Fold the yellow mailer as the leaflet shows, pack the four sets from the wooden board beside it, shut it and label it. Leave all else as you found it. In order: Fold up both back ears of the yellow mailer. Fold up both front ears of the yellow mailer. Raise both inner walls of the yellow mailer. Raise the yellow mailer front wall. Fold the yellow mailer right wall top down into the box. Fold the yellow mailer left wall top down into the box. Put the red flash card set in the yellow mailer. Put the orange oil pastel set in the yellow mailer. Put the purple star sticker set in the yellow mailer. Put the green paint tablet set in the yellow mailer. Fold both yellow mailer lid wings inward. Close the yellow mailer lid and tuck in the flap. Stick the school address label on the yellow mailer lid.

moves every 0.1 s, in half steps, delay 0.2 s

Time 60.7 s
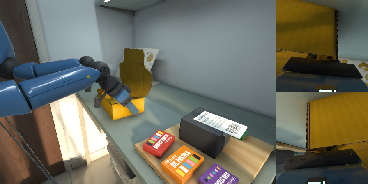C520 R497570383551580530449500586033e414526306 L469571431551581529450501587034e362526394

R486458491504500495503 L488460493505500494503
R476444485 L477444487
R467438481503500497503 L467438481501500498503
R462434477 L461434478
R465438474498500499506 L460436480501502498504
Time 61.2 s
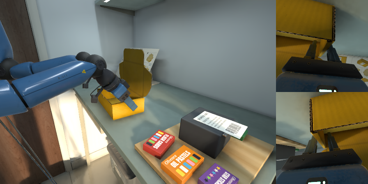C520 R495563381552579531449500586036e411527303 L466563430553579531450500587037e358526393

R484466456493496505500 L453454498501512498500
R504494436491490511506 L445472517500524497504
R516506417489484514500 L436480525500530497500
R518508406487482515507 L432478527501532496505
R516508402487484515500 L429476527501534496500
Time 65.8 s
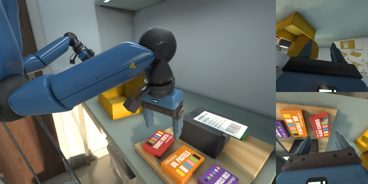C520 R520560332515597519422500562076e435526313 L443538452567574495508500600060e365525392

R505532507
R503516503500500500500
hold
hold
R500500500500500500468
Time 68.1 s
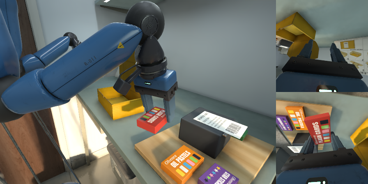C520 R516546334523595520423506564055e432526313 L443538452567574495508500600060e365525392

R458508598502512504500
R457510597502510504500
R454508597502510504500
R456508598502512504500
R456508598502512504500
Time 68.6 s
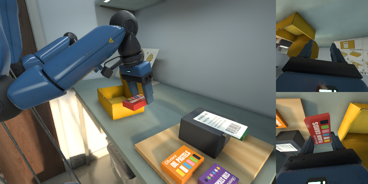C520 R505546359524596517431505572055e429527313 L443538452567574495508500600060e365525392

R456508598502512504500
R457508599502512504500
R457508599502510504500
R456508598501510506500
R456508598501512506500
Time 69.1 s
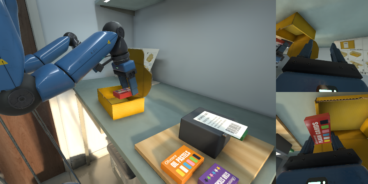C520 R492548386523596515439502580055e435526320 L443538452567574495508500600060e365525392

R458508595502512504500
R461506585500510503500
R470504568500508503500
R483502540
hold
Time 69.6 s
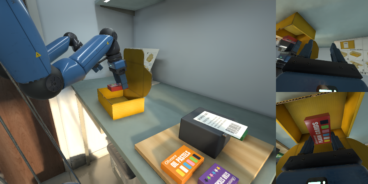C520 R481550411522597512448501585055e439523336 L443538452567574495508500600060e365525392

R500500500
hold
R500504500
R500524500
R500546500
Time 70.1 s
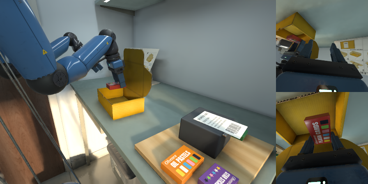C520 R479551416521597512450500586055e439522339 L443538452567574495508500600060e365525392

R500562500
R500568500
R498560499
R498546499
R500530500
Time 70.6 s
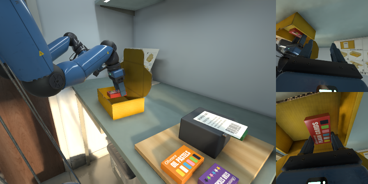C520 R479564416521597512450500586055e438523336 L443538452567574495508500600060e365525392

R500516500
R500508500
R500506500500500500513
hold
hold
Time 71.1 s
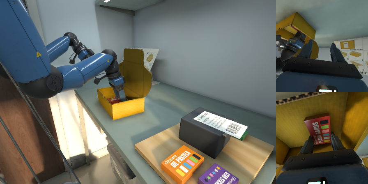C520 R479572416521597512449500586055e438523335 L443538452567574495508500600060e365525392

hold
hold
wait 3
R497498500
hold
R500498500
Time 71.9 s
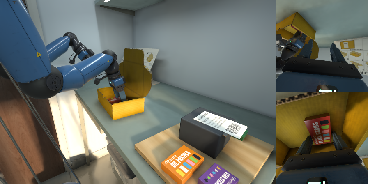C520 R479572416521597512449500586068e438523335 L443538452567574495508500600060e365525392

hold
hold
R500482500
R500462500
R500442500
R500428500
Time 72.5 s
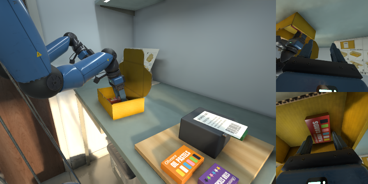C520 R479569416521597512449500586068e438523335 L443538452567574495508500600060e365525392

R500424500
R502432494
R515456466500498500500
R530482432
R538494410498498499500
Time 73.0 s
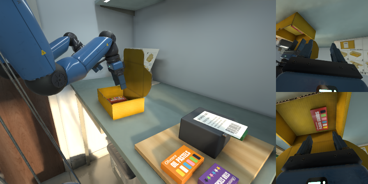C520 R479551415521597513449500586068e439522338 L443538452567574495508500600060e365525392

R540496401498496499500
R541496399498496499500
R543496401500496497503
R542494402500496497500
R542494402498496499500
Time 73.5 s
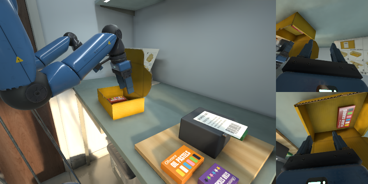C520 R490549390521597513446500584068e436525324 L443538452567574495508500600060e365525392

R542496402498496499500
R542496402498496499500
R543494401498496496500
R543494401
R543494401498498499500
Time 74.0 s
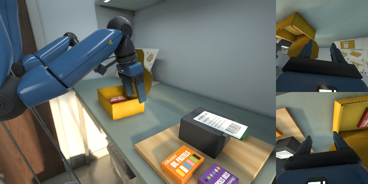C520 R501548363522597514443501582071e431527314 L443538452567574495508500600060e365525392

R543496401498496499500
R543496401497496497500
R543496401497496497500
R543494401498496499500
R543496401498496499503
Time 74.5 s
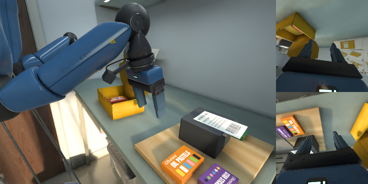C520 R512546336523596515440502580071e429527312 L443538452567574495508500600060e365525392

R544500402
R542508411500498500500
R533532444499498504500
R522552479498498509500
R511538496
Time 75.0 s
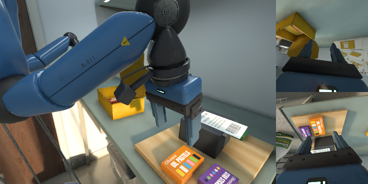C520 R524547311522596516437502578074e439526311 L443538452567574495508500600060e365525392

hold
hold
hold
hold
hold
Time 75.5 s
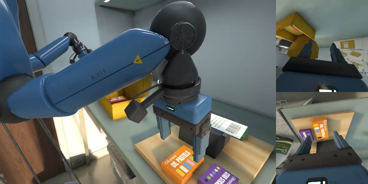C520 R525553310519597515437500577074e441526311 L443538452567574495508500600060e365525392

hold
hold
R505520504
R509540508
R511552509
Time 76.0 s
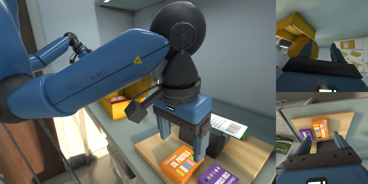C520 R526554310519597515437500577074e441526311 L443538452567574495508500600060e365525392

R512554507
R509546508
R506532505
R503516503
hold
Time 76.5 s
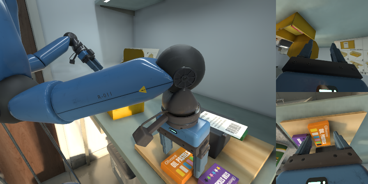C520 R529567312519597515436500577074e440526311 L443538452567574495508500600060e365525392

hold
R500498500500500500471
hold
hold
hold
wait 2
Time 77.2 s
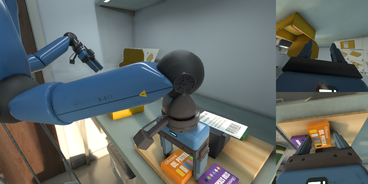C520 R529568312519597515437500577069e440526311 L443538452567574495508500600060e365525392

hold
hold
R495478496
R491452492
R486424489500500497500
R483410489501500493500
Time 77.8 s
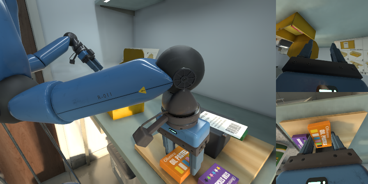C520 R528565312519597515437500577057e440526311 L443538452567574495508500600060e365525392

R475414508499502489500
R468430533500502487500
R461462564501502493500
R456492585500504500500
R455506595500506503500
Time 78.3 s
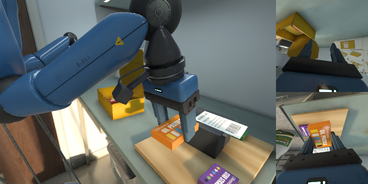C520 R522544315528595515438506578057e436526312 L443538452567574495508500600060e365525392

R456508598502504504500
R454508597502504504500
R454508597503504503500
R454508597503504503500
R454510597502504504500
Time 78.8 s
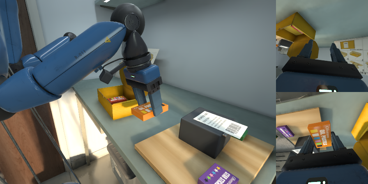C520 R509546341526596513442505581057e427527312 L443538452567574495508500600060e365525392

R454510597502504504500
R456508598502506504500
R456508598502506504500
R456508598502504504500
R454508597502504504500
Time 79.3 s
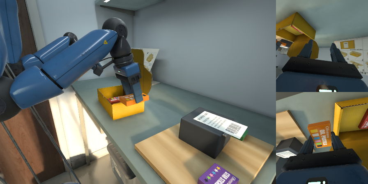C520 R497548368524596512446503584057e428527312 L443538452567574495508500600060e365525392

R455508595503504505500
R461506585502504504500
R470504568
R481502539500502503500
R494500513
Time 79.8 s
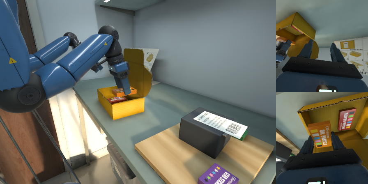C520 R485550392522597512449501586057e434526321 L443538452567574495508500600060e365525392

R500500500502500501500
R501500498
R500502500
R500522500
R500546500
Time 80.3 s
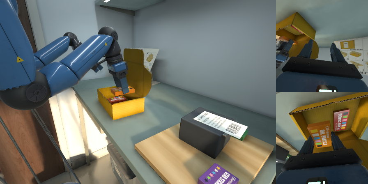C520 R484551395521597512450500586057e436525324 L443538452567574495508500600060e365525392

R500564500
R500570500
R498560499
R498544499
R498530499
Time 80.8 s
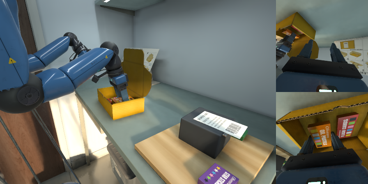C520 R484566395520597512450500586057e434526321 L443538452567574495508500600060e365525392

R500518500
R500508500
R500504500500500500513
R500502500
hold
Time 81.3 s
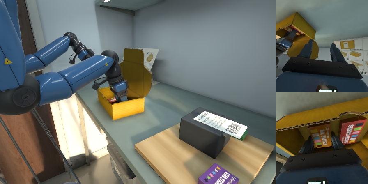C520 R484572395521597512450500586057e433526319 L443538452567574495508500600060e365525392

hold
hold
hold
hold
R498482499
R500462500
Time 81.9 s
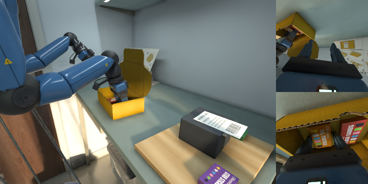C520 R484572395521597512450500586070e433526319 L443538452567574495508500600060e365525392

R500442500
R500428500
R500424500
R504430495500502500503
R518454471501514498500
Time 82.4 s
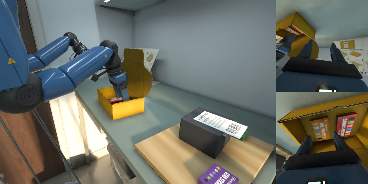C520 R484560395521597512450500586070e434526321 L443538452567574495508500600060e365525392

R533480444503526500507
R540490429504534501500
R544490427504536498503
R543490429504536498500
R543490429503536500504
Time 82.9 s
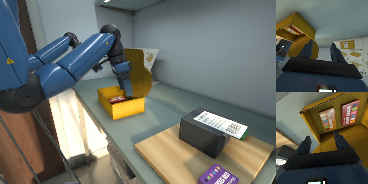C520 R490549385523597511465498594077e434526320 L443538452567574494508500600060e365525392

R543490429503534500500
R543490429504534498503
R541492428504536498500
R542490426501536498500
R545492426501536498500
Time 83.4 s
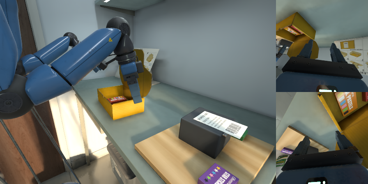C520 R502547365526596507497493600087e432526315 L443538452567574494508500600060e365525392

R549494424503534500500
R555496421502534501500
R559498416500536503503
R560500415500536503500
R560500415499536502500
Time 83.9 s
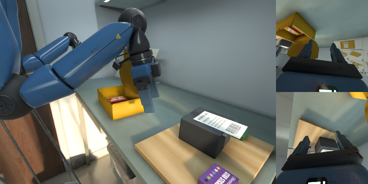C520 R515545344527596501530491595087e435526315 L443538452567574495508500600060e365525392

R560500415499536502500
R560500415500534503500
R559498416500534503500
R557500415500536503500
R557506415500536503500
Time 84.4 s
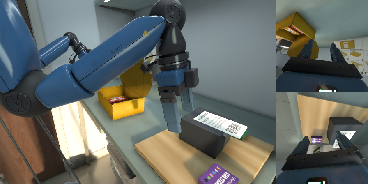C520 R531545321523597493560491579090e447525315 L443538452567574495508500600060e365525392

R553516422499532507500
R535536448500520513500
R516548474502508517500
R505534491501502511500
hold
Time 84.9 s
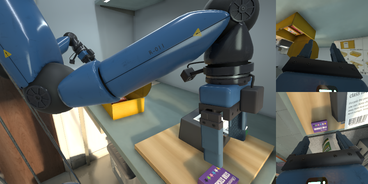C520 R545549301513598489581496559090e462520311 L443538452567574495508500600060e365525392

R499500502
hold
hold
hold
hold
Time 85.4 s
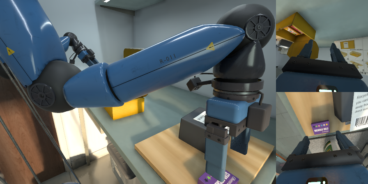C520 R545554299508599489582500558090e464519310 L443538452567574495508500600060e365525392

R502500501
hold
hold
hold
R501520498
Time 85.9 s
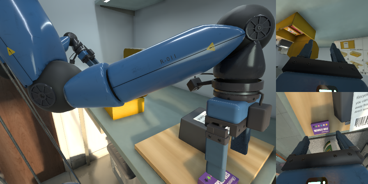C520 R546554300508599489582499558090e464519310 L443538452567574495508500600060e365525392

R503542497
R502552494499502502500
R502554494
R502546494
R501532496
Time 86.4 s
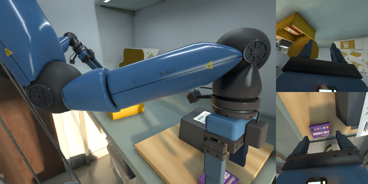C520 R546563299508599488582500557090e463520310 L443538452567574495508500600060e365525392

R501516498
hold
hold
R500498500501500498467
hold
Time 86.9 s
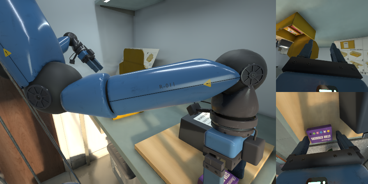C520 R547569298508599488582500557090e463520310 L443538452567574495508500600060e365525392

R498500499500500500500
hold
hold
hold
hold
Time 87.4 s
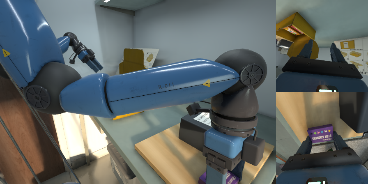C520 R547569298508599489582500557069e462520310 L443538452567574495508500600060e365525392

hold
R497474503
R495448506
R495422509500500497500
R493408515499498492500
R482412532499492486500
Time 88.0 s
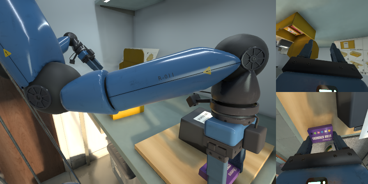C520 R546561299509599489582499557068e463520310 L443538452567574495508500600060e365525392

R469430550499484486500
R454460568499474489500
R444486584499466494500
R440498588500462497500
R440500588500462497500
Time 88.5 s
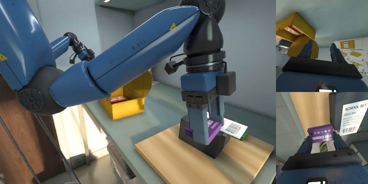C520 R538544312521597490572491569068e456522313 L443538452567574495508500600060e365525392

R439502590500462497500
R439502590500462497500
R439500590500462497500
R439500590500462497500
R438502591500462500500
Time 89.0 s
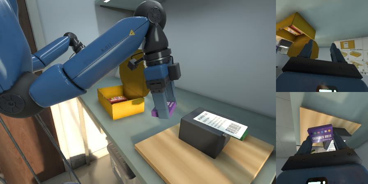C520 R521544336527596497543491590068e440526316 L443538452567574495508500600060e365525392

R438504594499462502500
R444508596497464503500
R447512599496466505500
R448512597496466507500
R447512599496466507500
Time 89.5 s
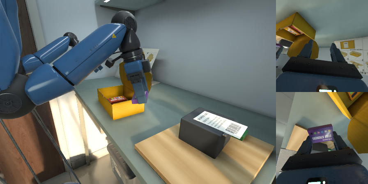C520 R505545361526596504511493599068e434526316 L443538452567574495508500600060e365525392

R447512599498466506500
R447512599496466505500
R448512597495466506500
R448512597496466507500
R447512599496466507500
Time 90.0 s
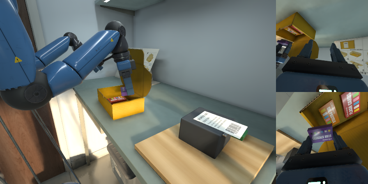C520 R491548387520598506480498598068e437525324 L443538452567574495508500600060e365525392

R447510596496468505500
R454508584496472505500
R463508568499476504500
R477504541500486503500
hold
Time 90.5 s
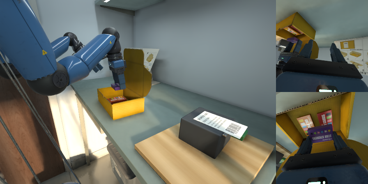C520 R478551412513599506453501588068e440522338 L443538452567574495508500600060e365525392

hold
R501500498
R500506500
R500530500
R500558500
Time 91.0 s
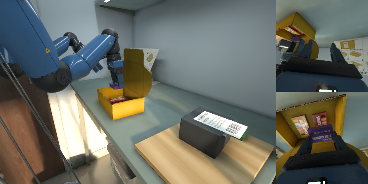C520 R476551415512599507450500586068e441521341 L443538452567574495508500600060e365525392

R500566500
R500556500
R500536500
R498520499
R500510500
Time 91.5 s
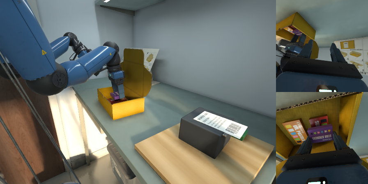C520 R476565415512599507450500587068e439522338 L443538452567574495508500600060e365525392

R500506500500500500513
hold
hold
hold
hold
